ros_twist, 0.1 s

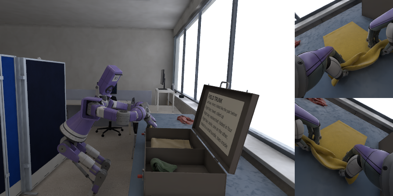R 552 -72 27, -20 18 -96, 98 9 -19, 19, tips 15 30 125, 21 63 125, 4 64 125, -12 64 122. L 554 66 27, -20 -18 -96, -98 8 19, 8, tips 16 -36 123, 21 -58 125, 4 -59 124, -13 -55 122. Base. Camera 475 -1727 543, 2 99 -12, 100 -2 3

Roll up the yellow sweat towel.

right_twist: {linear: {x: 0.004, y: -0.002, z: 0.005}, angular: {x: -0.01, y: 0.45, z: 0.00}}
right_gripper: {position: 0.018}
right_thumb: {thumb_x: 0.000, thumb_y: 0.000, thumb_z: 0.000}
right_index: {index_x: 0.000, index_y: 0.000, index_z: 0.000}
right_middle: {middle_x: 0.000, middle_y: 0.000, middle_z: 0.000}
right_ring: {ring_x: 0.000, ring_y: 0.000, ring_z: 0.000}
left_twist: {linear: {x: 0.005, y: 0.000, z: 0.007}, angular: {x: 0.02, y: 0.49, z: 0.00}}
left_gripper: {position: 0.006}
left_thumb: {thumb_x: -0.005, thumb_y: 0.011, thumb_z: 0.003}
left_index: {index_x: 0.000, index_y: 0.000, index_z: 0.000}
left_middle: {middle_x: 0.000, middle_y: 0.000, middle_z: 0.000}
left_ring: {ring_x: 0.000, ring_y: 0.000, ring_z: 0.000}
cmd_vel: {linear: {x: 0.000, y: 0.000}, angular: {z: 0.00}}
